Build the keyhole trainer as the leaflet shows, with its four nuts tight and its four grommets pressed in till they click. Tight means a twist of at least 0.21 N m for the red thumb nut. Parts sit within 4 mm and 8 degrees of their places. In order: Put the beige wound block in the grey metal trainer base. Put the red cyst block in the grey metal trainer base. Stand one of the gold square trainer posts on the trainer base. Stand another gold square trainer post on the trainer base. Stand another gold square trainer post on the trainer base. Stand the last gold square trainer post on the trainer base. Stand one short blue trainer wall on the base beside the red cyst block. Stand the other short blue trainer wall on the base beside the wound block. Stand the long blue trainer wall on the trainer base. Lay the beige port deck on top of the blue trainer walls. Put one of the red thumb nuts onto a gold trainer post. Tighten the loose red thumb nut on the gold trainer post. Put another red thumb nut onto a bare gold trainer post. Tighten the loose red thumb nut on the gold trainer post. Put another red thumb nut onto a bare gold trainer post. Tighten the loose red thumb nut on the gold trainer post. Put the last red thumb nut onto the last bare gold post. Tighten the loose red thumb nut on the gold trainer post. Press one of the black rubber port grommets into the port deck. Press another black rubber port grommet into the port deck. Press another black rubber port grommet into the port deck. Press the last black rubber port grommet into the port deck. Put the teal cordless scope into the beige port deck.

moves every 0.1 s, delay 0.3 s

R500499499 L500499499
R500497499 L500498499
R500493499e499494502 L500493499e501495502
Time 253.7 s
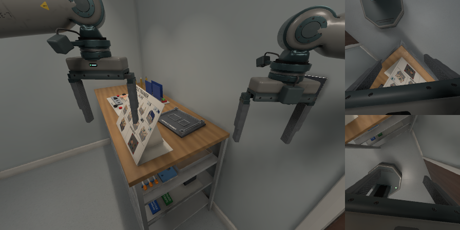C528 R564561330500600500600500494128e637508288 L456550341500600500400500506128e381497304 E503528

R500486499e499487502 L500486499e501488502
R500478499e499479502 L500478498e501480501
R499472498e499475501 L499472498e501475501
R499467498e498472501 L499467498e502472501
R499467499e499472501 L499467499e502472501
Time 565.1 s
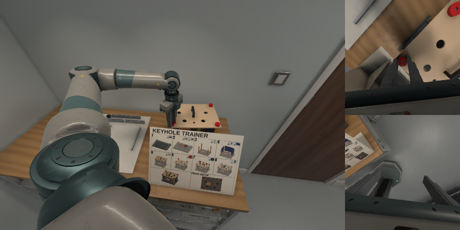C541 R616557259500600500567500426128e638504178 L500635389500600500563500578027e416561376 E547541

hold
L499499499501523500500
L499499499501546500500
L499499499500564500500
L500499499500571500500e503497502
L500498499500573500500
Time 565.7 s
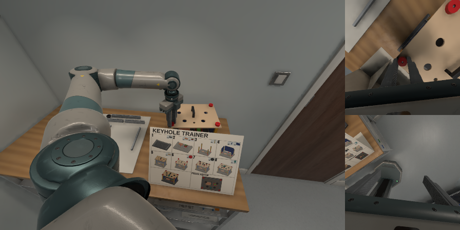C541 R616557259500600500567500426128e638504178 L500635389500600500577500564027e416561376 E547541

L500498499500574500500
L500498499500574500500
L500498499500574500500
L500498499500575500500
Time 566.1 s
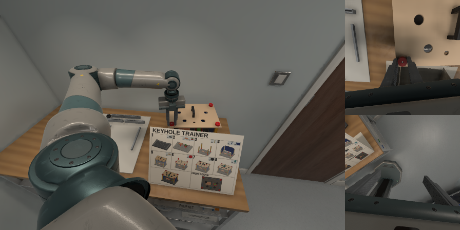C541 R616556259500600500567500426128e638504178 L500635389500600500600500490027e416560376 E547541

L500498499500575500500
L500498499500575500500
L500498499500575500500e501498501
L500498499500574500500
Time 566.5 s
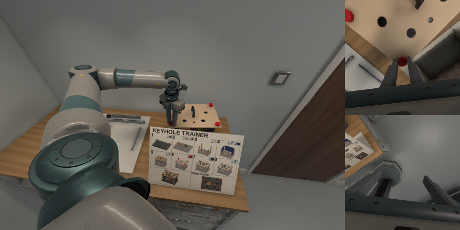C541 R616556259500600500567500426128e638504178 L500635389500600500561500420027e416560376 E547541

L500498498500574500500
L500498498500574500500
L500498498500575500500
L500498498500575500500
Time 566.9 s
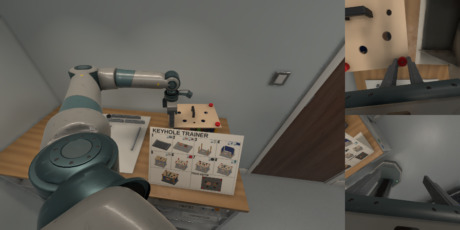C541 R616556259500600500567500426128e638504178 L500635389500600500483500401027e416560376 E547541

L500498498500575500500e501498501
L500498498500575500500
L500498498500575500500
L500498499500576500500
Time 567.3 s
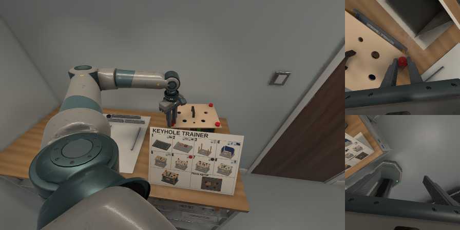C541 R616556259500600500567500426128e638504178 L500636389500600500416500445027e416560376 E547541

L500498499500576500500
L500498499500575500500
L500498499500572500500e503497502
L500498498500553500500
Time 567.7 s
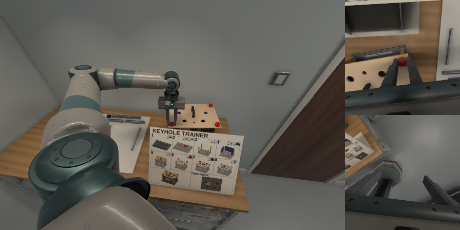C541 R616557259500600500567500426128e638504178 L500636389500600500403500524025e416560376 E547541

L499499498500531500500
L499499498500514500500
hold
hold
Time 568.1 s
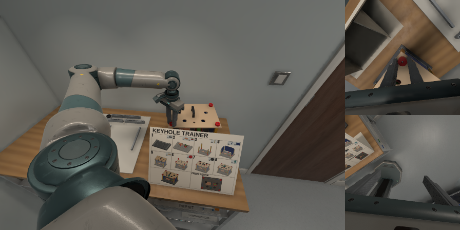C541 R616556259500600500567500426128e638504178 L500635389500600500435500576027e416559376 E547541

hold
L500499499500501500510
hold
hold
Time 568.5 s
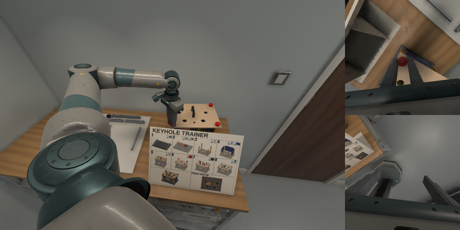C541 R616556259500600500567500426128e638504178 L500635389500600500439500579026e416559376 E547541

hold
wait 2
L500498498501500500463
hold
hold
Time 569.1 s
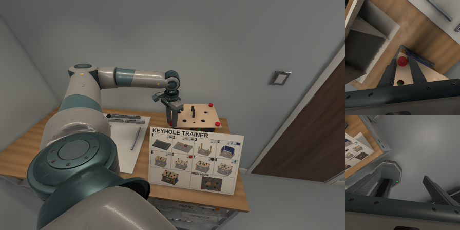C541 R616556259500600500567500426128e638504178 L500635389500600500439500579036e416559376 E547541

hold
L499498499500504500500
L499498499500512500500
L499498499500516500500
hold
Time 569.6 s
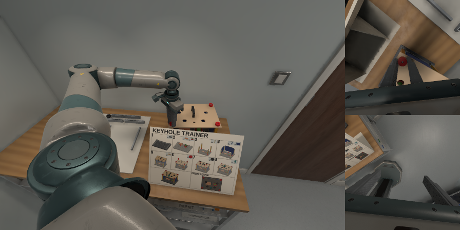C541 R616556259500600500567500426128e638504178 L500635389500600500439500579026e416559376 E547541

hold
hold
hold
hold
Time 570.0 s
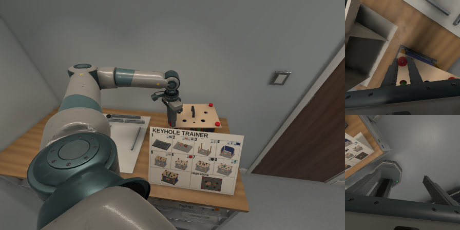C541 R616556259500600500567500426128e638504178 L500635389500600500450500587026e416559376 E547541

L500499499500506500500
L500499499500510500500
L500499499500509500500
hold
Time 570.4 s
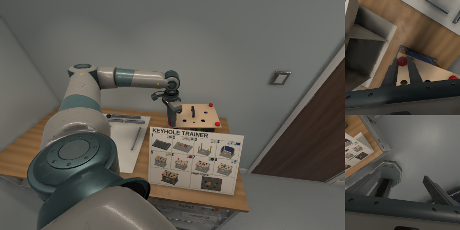C541 R616556259500600500567500426128e638504178 L500635389500600500452500588025e416559376 E547541

L499499498501503500500
hold
hold
hold
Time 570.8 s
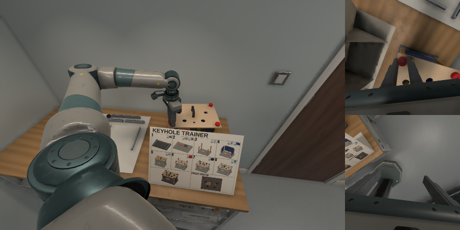C541 R616556259500600500567500426128e638504178 L500635389500600500458500591025e416559376 E547541

L499499499500501500511
hold
L500498499
hold
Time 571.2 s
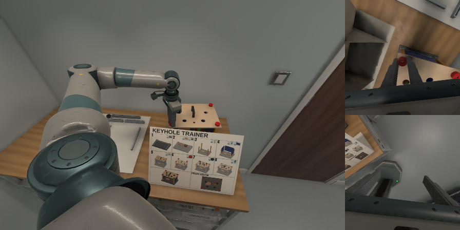C541 R616556259500600500567500426128e638504178 L500635389500600500459500591036e416559376 E547541

hold
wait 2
L498490498
L495481498
L484478498500497500500
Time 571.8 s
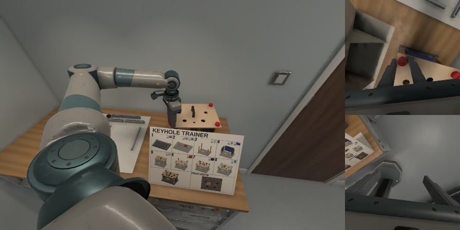C541 R616556259500600500567500426128e638504178 L500635389500600500460500592036e416559376 E547541

L471482498500494500500
L454492495500488500500
L443502492500482500500
L436511489500477500500
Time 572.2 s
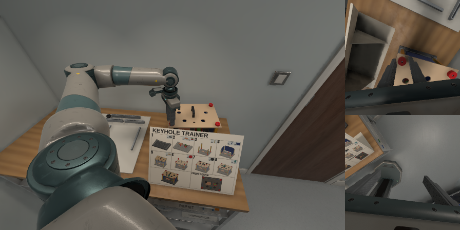C541 R616556259500600500567500426128e638504178 L496630389500600500458500591036e412557374 E547541

L434517486500474501510
L434521484500474500500
L435523481500474500500
L437524479500473500500
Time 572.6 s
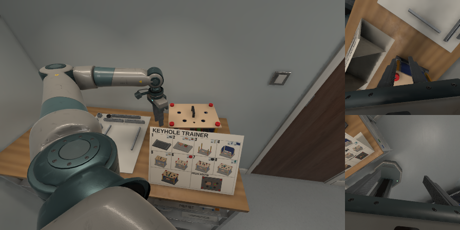C541 R616556259500600500567500426128e638504178 L477632387500600500438500579044e396554363 E547541

L438525476500473500500e461486455
L439526475500473500500e466486456
L440527472500474500500e468487455
L441528470500474500500e472487456
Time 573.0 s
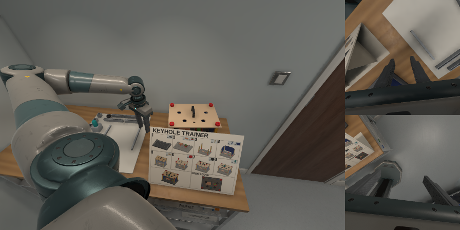C541 R616556259500600500567500426128e638504178 L457640381500600500418500557046e381549349 E547541

L442528468500473500500e475486457
L444528466500473500500e478488458
L445528465500473500500e480490458
L446529463500474500500e482492459
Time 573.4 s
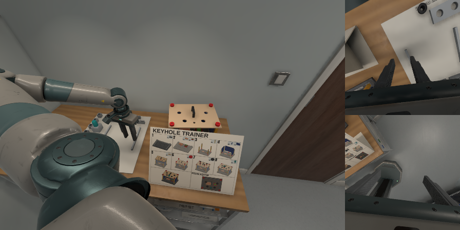C541 R616557259500600500567500426128e639504178 L438650373500600500405500531046e371545334 E547541

L448529461500476500500e483493459
L451527460500481500500e486494462
L455526461500486500500e488496465
L464521466e491496472
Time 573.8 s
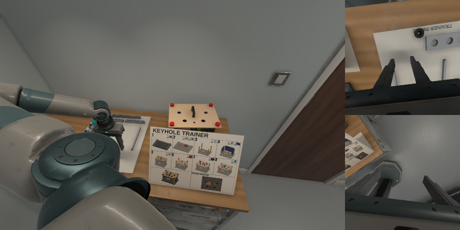C541 R616556259500600500567500426128e638504178 L420659362500600500400500502046e365542321 E547541

L473516472e494498479
L483509482
L491504490
hold
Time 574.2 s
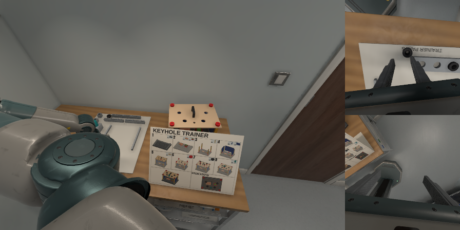C541 R616557259500600500567500426128e639504179 L408667351500600500400500490046e362541311 E547541

hold
hold
hold
hold
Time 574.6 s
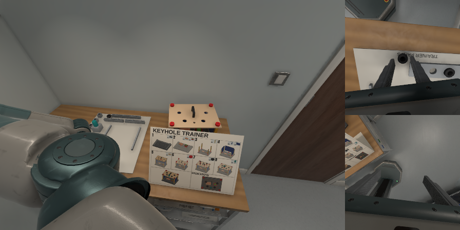C541 R616557259500600500567500426128e639504178 L406668349500600500401500490046e361540309 E547541

L500502499500500501500
L500505499
L499508499
L499510499
L499511499
L500511499
L500509499
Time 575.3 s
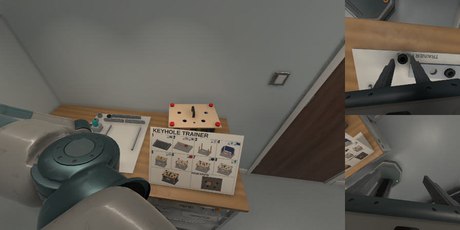C541 R616557259500600500567500426128e639504178 L406670349499600500400499490046e361542311 E547541

hold
L500502499
hold
hold
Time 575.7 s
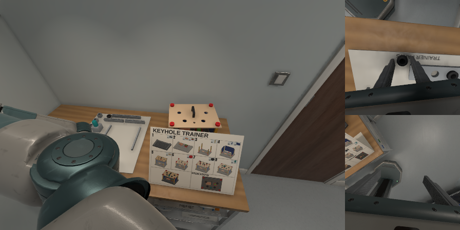C541 R616556259500600500567500426128e639504178 L406674349499600500400499490046e362544313 E547541

hold
L500499498500500500460
L500499499500500500460
L500499499500500500466
hold
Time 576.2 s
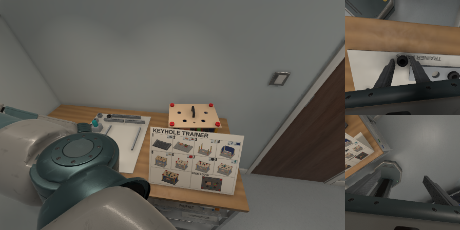C541 R616557259500600500567500426128e639504178 L406674349499600500400499490046e362544313 E547541

hold
hold
hold
L499489498e498496492
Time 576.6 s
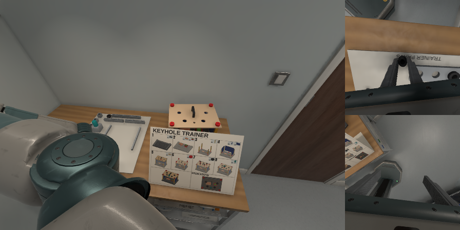C541 R616557259500600500567500426128e639504178 L406674349499600500400499490025e362544313 E547541

L501478499
L507464502
L516455506e500480491
L529451512500501500500e502484500
L541452518500502500500e505492513
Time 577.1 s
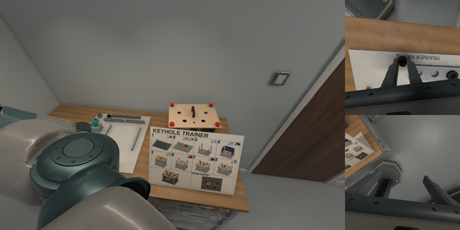C541 R616557259500600500567500426128e639504178 L406671349499600500401499490024e361541310 E547541

L551455523500503500500e509499527
L556460527500503500500e512504538
L559464528500504500500e515510545
L562467528500504499500e519515550
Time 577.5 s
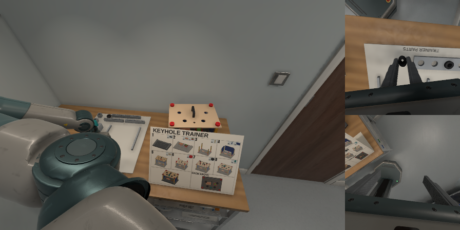C541 R616556259500600500567500426128e639504179 L415656354499600500400499491024e363537313 E547541

L564470528500504499500e523519554
L565472528500504499500e529520558
L565474527500504500500e532522559
L566475528
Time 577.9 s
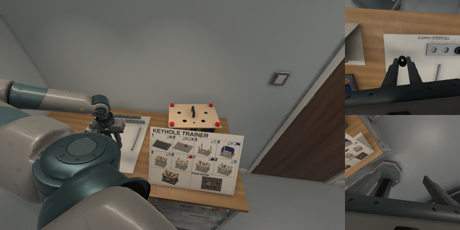C541 R616557259500600500567500426128e639504178 L434645363499600500400499495024e368541327 E547541

L566476528500503500500
L566477528500504500500
L566478528501504500500
L566480528501504500500
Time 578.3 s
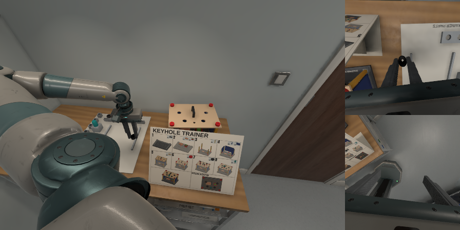C541 R616556259500600500567500426128e638504178 L454636372499600500400499499024e379548346 E547541

L567481528501504499500
L567482529
L567482529500503499500e564512543
L567483529501504500500e566510539
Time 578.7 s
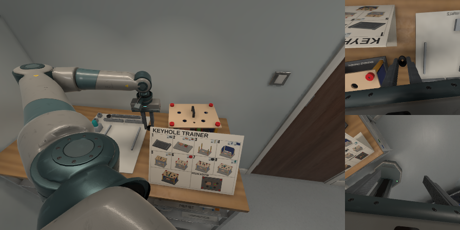C541 R616556259500600500567500426128e638504178 L475630381499600500400499503024e396554363 E547541

L568484529501504500500e570507536
L568486529501504500500e569507531
L568488529501504500500e570506527
L568489530e571502523
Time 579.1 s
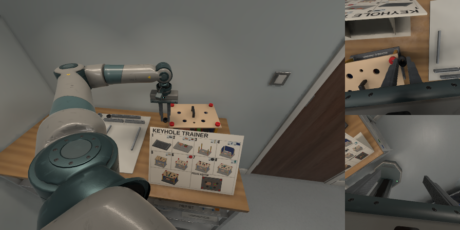C541 R616557259500600500567500426128e638504178 L497625391499600499400499507024e416558376 E547541

L567492530501504500500e572502519
L568493530
L567498530501503499500
L567503530501503499500
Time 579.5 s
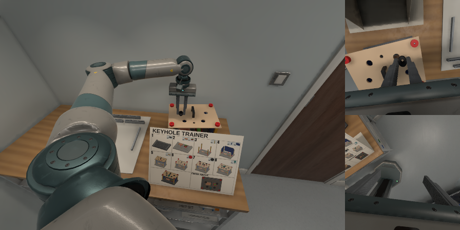C541 R616557259500600500567500426128e638504178 L518621401499600499401499511024e439559384 E547541

L563512529
L556520525
L540527518
L525528512
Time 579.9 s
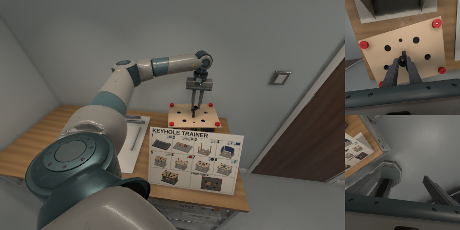C541 R616556259500600500567500426128e638504178 L540621410499600498401499514024e462560387 E547541

L511521506
hold
L500504501
hold
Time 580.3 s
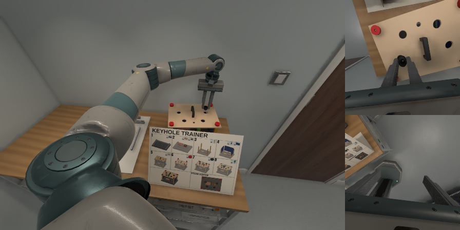C541 R615556259500600500567500426128e637504177 L553629416499600499401499515024e474563386 E547541

hold
hold
hold
hold
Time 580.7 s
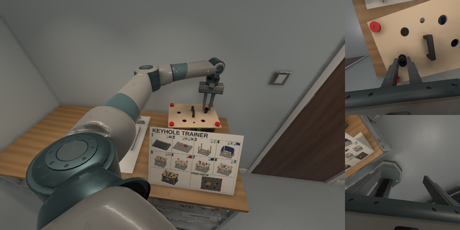C541 R616556259500600500567500426128e638504177 L554631417500600500401500515024e474564386 E547541

L498499498
hold
hold
hold
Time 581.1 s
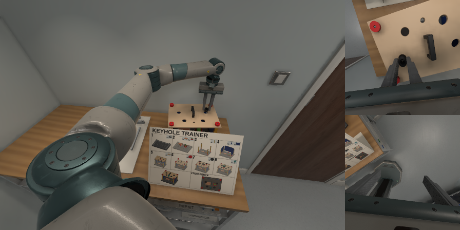C541 R616556259500600500567500426128e637504177 L554631417500600500401500515024e474564386 E547541

L499500498
L499501498501500500500
L500503498
L500505498
L500506498
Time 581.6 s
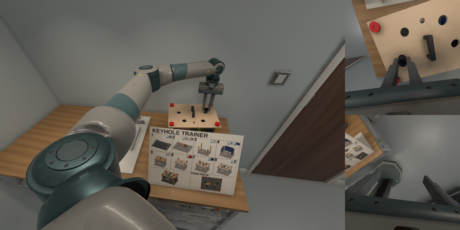C541 R616556259500600500567500426128e637504177 L553631417500600500401500515024e474564386 E547541

L499507499
L499509499
L499510499
L499512499
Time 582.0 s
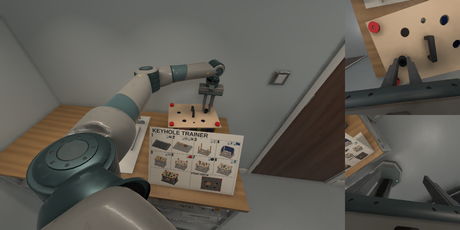C541 R616556259500600500567500426128e637504177 L553633416499600500401499515024e474565386 E547541

L499512500
L499514500
L499516500
L499516500
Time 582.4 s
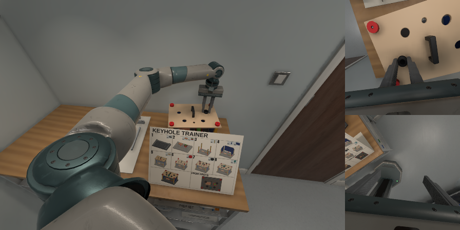C541 R616556259500600500567500426128e638504178 L554635417500600501401500515029e474566386 E547541

hold
hold
hold
L499508500
